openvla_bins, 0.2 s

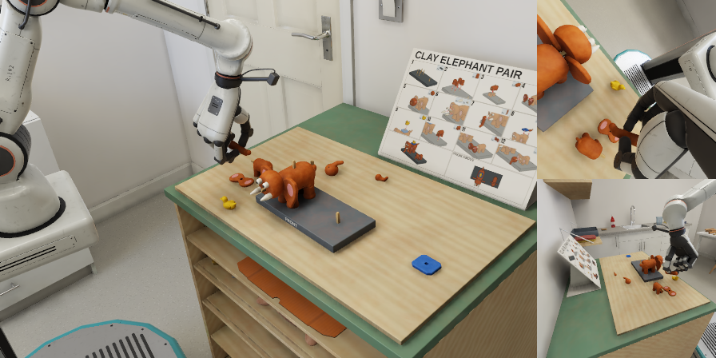R -76 -73 1330, 26 48 84, -59 76 -26, 3, tips 24 48 154, 26 80 157, 9 64 88, -14 60 80, -31 59 73. Base. Camera 730, -11 -85 -52

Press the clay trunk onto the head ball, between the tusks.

121 141 97 166 154 159 1 128 128 128 128 128 128 128 128 128 128 128 128 128 128 128 128 128 128
